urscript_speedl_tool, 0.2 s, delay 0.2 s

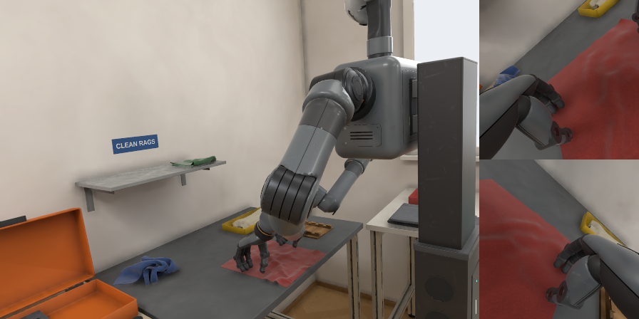R 143 480 1165, 1 100 1, -78 0 63, 36, tips 17 20 124, 26 73 125, 6 73 124, -15 73 121. L 12 480 990, 1 100 1, 77 0 -63, 36, tips 17 -21 123, 26 -73 125, 6 -73 124, -15 -73 121. Base. Camera 502, -1 13 99, 100 8 0

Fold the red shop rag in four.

speedl(in_tool([0.001, -0.006, 0.021, 0.00, 0.00, 0.00]), a=5) # right
rq_move(158) # right
set_thumb([0.000, 0.000, 0.000]) # right
set_index([0.000, 0.000, 0.000]) # right
set_middle([0.000, 0.000, 0.000]) # right
set_ring([0.000, 0.000, 0.000]) # right
speedl(in_tool([-0.003, 0.002, 0.016, 0.00, 0.00, 0.00]), a=5) # left
rq_move(160) # left
set_thumb([0.000, 0.000, 0.000]) # left
set_index([0.000, 0.000, 0.000]) # left
set_middle([0.000, 0.000, 0.000]) # left
set_ring([0.000, 0.000, 0.000]) # left
set_base([0.000, 0.000, 0.00])
